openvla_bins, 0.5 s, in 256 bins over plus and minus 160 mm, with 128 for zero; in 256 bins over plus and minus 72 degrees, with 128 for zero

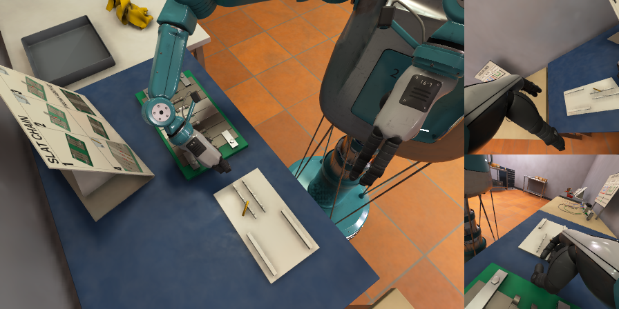R -24 16 738, 40 25 88, 54 71 -45, 5, tips 18 32 107, 18 62 108, 7 43 74. L 224 -12 437, 2 49 87, 50 -76 42, 96, tips 15 12 123, 21 -106 124, 4 -106 125. Base. Camera 702, -2 -49 -87

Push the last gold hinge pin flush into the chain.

165 203 104 133 132 114 14 128 128 128 128 128 128 128 128 128 128 128 128 128 128 128 255 128 128 128 128 128 128 128 128 128 128 128 128
